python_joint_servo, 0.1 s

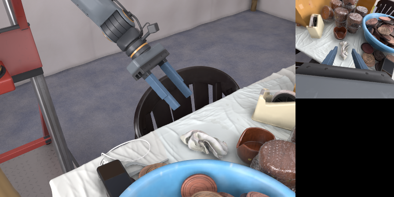R joints -47 21 117 -105 20 -58, 619 443 892, 72 28 -64, 37 -93 0, 60. Torso joints 494. Camera 1189 -20 1417, -69 43 -58, 55 83 -4
arm.servo_j([-0.821, 0.367, 2.041, -1.826, 0.350, -1.008])
arm.gripper.move(0.060)
torso.move(0.494)

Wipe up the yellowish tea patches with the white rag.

finish()
